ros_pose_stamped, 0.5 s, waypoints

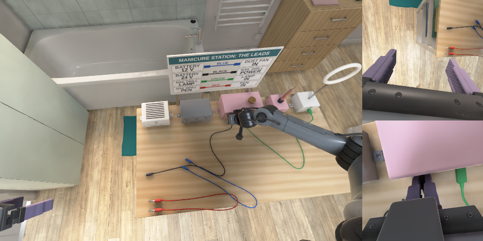R 487 -408 890, 40 -9 -91, -23 -97 0, 11. L 328 376 1216, 16 -27 -95, -37 -91 20, 94. Base. Head -19 66. Camera 216 -20 1726, 39 -13 -91, -33 -94 0
right_pose: {position: {x: 0.4865, y: -0.4082, z: 0.8899}, orientation: {x: 0.971, y: -0.115, z: 0.208, w: 0.023}}
right_gripper: {position: 0.0109}
left_pose: {position: {x: 0.3285, y: 0.3756, z: 1.2155}, orientation: {x: 0.971, y: -0.176, z: 0.105, w: 0.122}}
left_gripper: {position: 0.0940}
base: {forward: 0.0000, left: 0.0000, turn_left: 0.000}
head: {pan: -0.334, tilt: 1.151}

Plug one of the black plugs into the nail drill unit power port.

right_pose: {position: {x: 0.4837, y: -0.4073, z: 0.8902}, orientation: {x: 0.972, y: -0.115, z: 0.205, w: 0.022}}
right_gripper: {position: 0.0339}
left_pose: {position: {x: 0.3280, y: 0.3756, z: 1.2153}, orientation: {x: 0.971, y: -0.176, z: 0.105, w: 0.122}}
base: {forward: -0.0003, left: 0.0001, turn_left: 0.000}
